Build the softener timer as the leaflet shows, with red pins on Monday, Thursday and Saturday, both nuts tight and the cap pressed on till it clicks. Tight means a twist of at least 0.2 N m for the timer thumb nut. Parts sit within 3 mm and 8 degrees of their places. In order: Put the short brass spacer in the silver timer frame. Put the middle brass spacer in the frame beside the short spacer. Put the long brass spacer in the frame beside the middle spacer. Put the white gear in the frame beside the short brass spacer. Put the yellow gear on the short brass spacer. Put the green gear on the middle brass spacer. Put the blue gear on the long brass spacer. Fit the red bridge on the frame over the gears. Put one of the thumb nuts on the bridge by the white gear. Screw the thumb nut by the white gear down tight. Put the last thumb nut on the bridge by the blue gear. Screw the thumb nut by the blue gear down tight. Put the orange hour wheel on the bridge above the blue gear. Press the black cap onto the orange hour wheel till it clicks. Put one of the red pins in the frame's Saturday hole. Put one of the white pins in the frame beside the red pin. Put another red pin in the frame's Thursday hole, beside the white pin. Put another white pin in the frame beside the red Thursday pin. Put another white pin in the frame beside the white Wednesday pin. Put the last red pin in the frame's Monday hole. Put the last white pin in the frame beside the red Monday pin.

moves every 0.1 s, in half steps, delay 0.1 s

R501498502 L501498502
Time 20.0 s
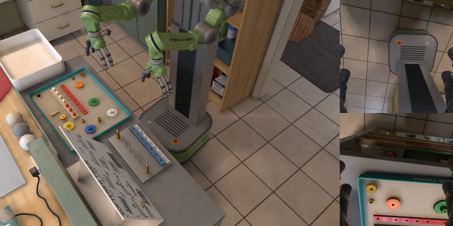C551 R417753547500600500573500432126t518426647i518574647m482574647r482426647e465710604 L491753502500600500427500568126t518574647i518426647m482426647r482574647e548713548

R502498499t500506500i500494500m500494500r500506500 L491496494
R502498496t500512500i500489500m500489500r500511500 L478494481
R505498492500496500500i500489500m500489500r500511500 L458490460
R506498487500494500500t500509499i500489499m500489499r500511499e495510492 L440486438500496500500
R506496480500494500500t500506500i500489500m500489500r500511500 L444484419500490500500
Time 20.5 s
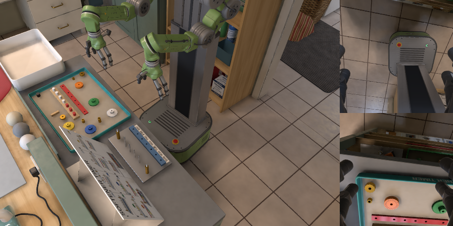C551 R418753546500600500574500433109t518438647i518562647m482562647r482438647e465710604 L485752496500600500426500568126t518574647i518426647m482426647r482574647e543712544

R509496473500494500500t500505500i500489500m500489500r500511500 L468484404498484501500
R511494469500492500500t500506500i500488500m500488500r500512500 L511486394498474501500
R516494466500490500500t500507500i500489500m500489500r500511500 L556492389497464502500
R520492464498488501500t500508500i500489500m500489500r500511500 L592494395497458502500
R523492462498488501500t500508500i500488500m500488500r500512500 L613496405498456501500
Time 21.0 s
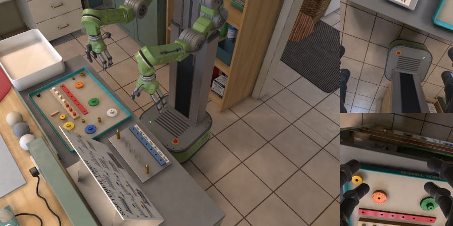C551 R420752538500600501579500439082t518447647i518546647m482546647r482454647e463711599 L485749470500600501413500550126t518574647i518426647m482426647r482574647e531709529

R522492460499488498500t500508500i500488500m500488500r500512500 L624496420498456501500
R523492457499488498500t500509500i500488500m500488500r500512500 L632498431497456499500
R523492457500486500500t500509500i500488500m500488500r500512500 L636500443499458498500
R526492458498486501500t500510500i500488500m500488500r500512500 L639500455499458498500
R527492460498488501500t500512500i500488500m500488500r500512500e498488475 L643498469499456498500
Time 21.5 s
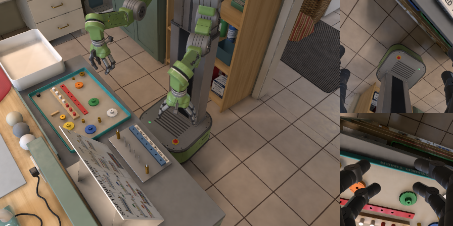C551 R426750527500600501586500448052t518461647i518529647m482529647r482471647e461709593 L518749451499600501401499514126t518574647i518426647m482426647r482574647e537709522

R528492461500488500500t500512500i500494500m500494500r500506500 L649498482499456498500
R529492463499488498500t500512500i500495500m500495500r500505500 L649498493499456498500
R528494466497488499500t500509500i500499500m500499500r500501500 L649502503501458497500
R526494470498490501500t500509497i500483494m500483494r500517494 L642500515500458496500
R522494472500490500500t500502500i500499500m500499500r500501500 L633498523500460496500
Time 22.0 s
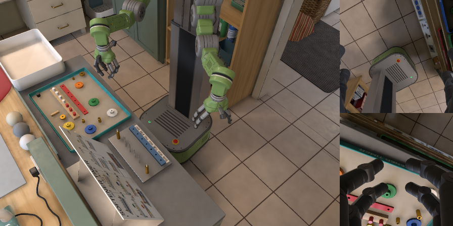C551 R433749517500600500591500458026t518478647i518520647m482520647r482480647e461707586 L555749447499600500403499476126t518574647i518426647m482426647r482574647e547708521

R519494478499492498500t500505499i500493498m500493498r500507498 L611498527499466498500
R517496482499494498500t500515495i500483492m500483492r500517492 L585500527499474498500
R513496487498496501500t500501500i500505501m500505501r500495501 L565500525501480497500
R509496492498496501500t500497502 L553498524501484497500
L537498517502488499500
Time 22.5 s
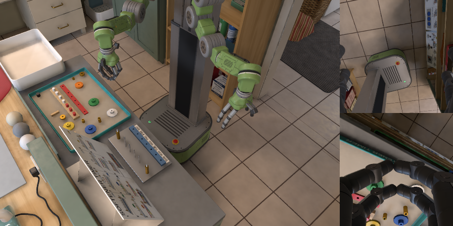C551 R438748511500600500593500463005t518487644i518508643m482509643r482491643e462706581 L579749452500600500412500453126t518574647i518426647m482426647r482574647e553708522

Rm500506502r500494502 L518498510
Ri500502501
R499500503 L499498503499500498500
hold
hold
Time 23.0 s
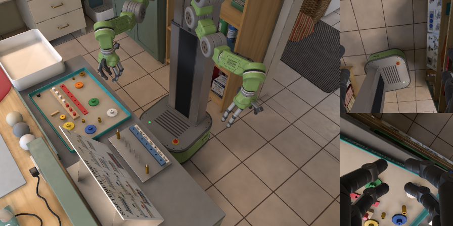C551 R438748510500600500593500464021t518482647i518519647m482519647r482481647e462706581 L582749454500600500414500449126t518574647i518426647m482426647r482574647e554708522

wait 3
R500498504 L500496504
hold
R500498504
R500498504
hold
B500501500
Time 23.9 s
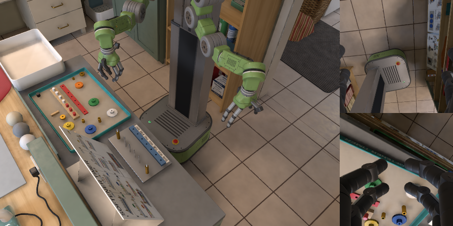C551 R438748511500600500593500464021t518482647i518519647m482519647r482481647e462706581 L582749454500600500414500449126t518574647i518426647m482426647r482574647e554708523

B502506500
B505514500
B509525500
B512535500
B516543501
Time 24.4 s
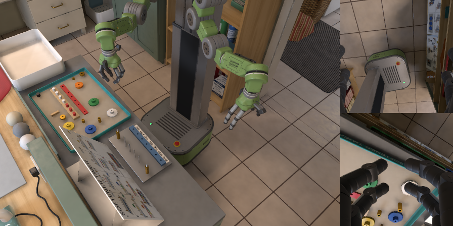C551 R441747506500600499593500464021t518482647i518519647m482519647r482481647e464706576 L585748449501600500414500449126t518574647i518426647m482426647r482574647e557708518

L506506494 B518550501
B520555501
B520559500
B521560500
B521559500
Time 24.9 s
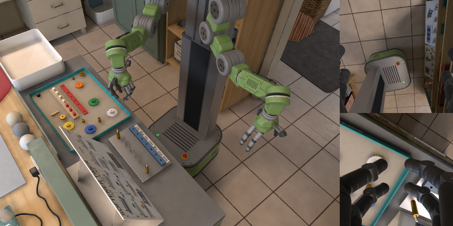C551 R455748478500600500593500464021t518482647i518519647m482519647r482481647e477706552 L599749422500600500414500449126t518574647i518426647m482426647r482574647e570708493

B520557501
B518553501
B517548500
B515539500
B511531500
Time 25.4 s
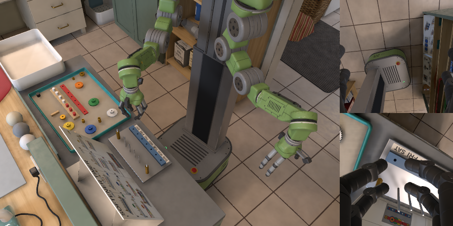C551 R469748452500600500593500464021t518482647i518519647m482519647r482481647e491706526 L614749396500600500414500449126t518574647i518426647m482426647r482574647e584708467

B507522500
B504512500
hold
hold
hold
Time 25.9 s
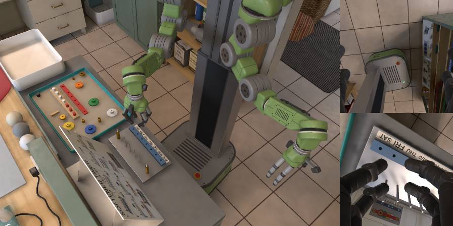C551 R473748445500600500593500464021t518482647i518519647m482519647r482481647e496706516 L617749389500600500414500449126t518574647i518426647m482426647r482574647e589708458

hold
hold
hold
hold
hold
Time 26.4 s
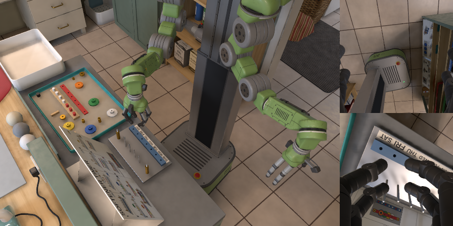C551 R473748445500600500593500464021t518482647i518519647m482519647r482481647e496706516 L617749389500600500414500449126t518574647i518426647m482426647r482574647e589708458

hold
E497500
E479501
E452503
E429504
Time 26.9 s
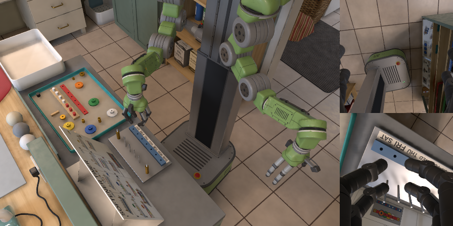C551 R473748446500600500593500464021t518482647i518519647m482519647r482481647e496706516 L617748389500600500414500449126t518574647i518426647m482426647r482574647e589708458

E426505
E445503
hold
hold
hold
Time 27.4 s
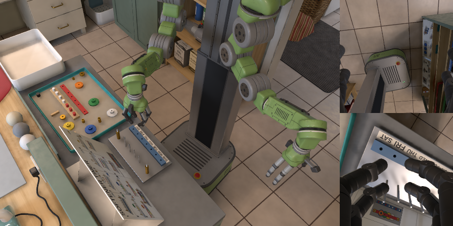C551 R473748446500600500593500464021t518482647i518519647m482519647r482481647e496706516 L617749389500600500414500449126t518574647i518426647m482426647r482574647e589708458

hold
hold
hold
R486500514t500498500i500502500m500502500r500498500
R466500529500498500500t500492500i500507500m500507500r500493500
R441502548497496500500t500487500i500513500m500513500r500487500
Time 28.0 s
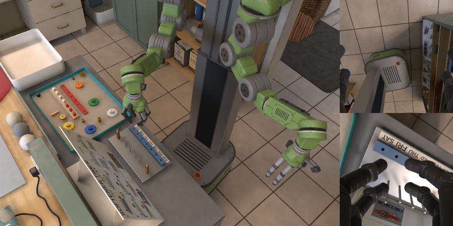C551 R471748447500600500593500464023t518481647i518519647m482519647r482481647e496706517 L617749389500600500414500449126t518574647i518426647m482426647r482574647e589708458

R420504564497494500500t500484500i500517500m500517500r500483500
R403508579497492500500t500483500i500519500m500519500r500481500
R394508587496490502500t500487500i500515500m500515500r500485500
R393510591496490502500m500509500r500491500
R395508593497490503500
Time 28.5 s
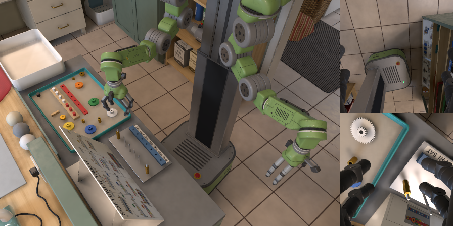C551 R448749465500600496596499471067t518458647i518542647m482542647r482458647e492707526 L617749389500600500414500449126t518574647i518426647m482426647r482574647e589708458

R396510594496488505500
R398510595495488503500
R400512599495488503500
R401512600496488502500
R405516603497488503500
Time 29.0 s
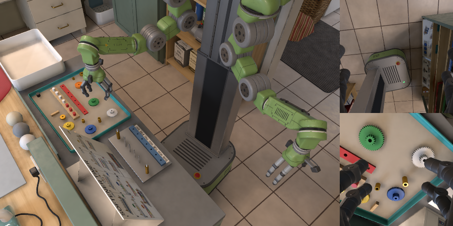C551 R422752489499600491598499481071t518457647i518544647m482544647r482456647e487708533 L617749389500600500414500449126t518574647i518426647m482426647r482574647e589708458

R406516604497488503500
R411520608496488502500
R417522610496488502500
R427530610496490502500
R440536603497492503500
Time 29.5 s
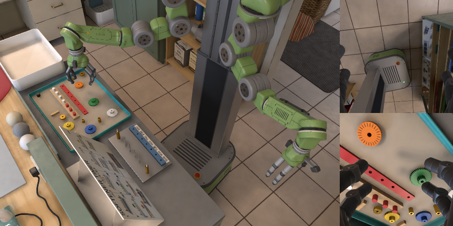C551 R399758516500599487600499492071t518457647i518544647m482544647r482456647e475708539 L617748389500600500414500449126t518574647i518426647m482426647r482574647e589708458

R462544582
R481548559500496503500
R495546529499498502500
R500534510
R502518501
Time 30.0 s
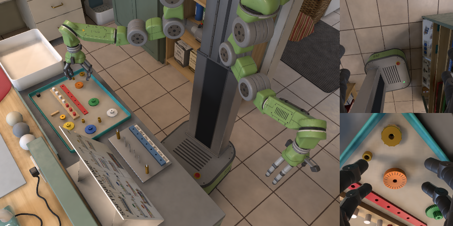C551 R392769531500599485600499495071t518457647i518544647m482544647r482456647e469710545 L617748390500600500414500449126t518574647i518426647m482426647r482574647e589708458

hold
hold
hold
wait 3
R501498498
hold
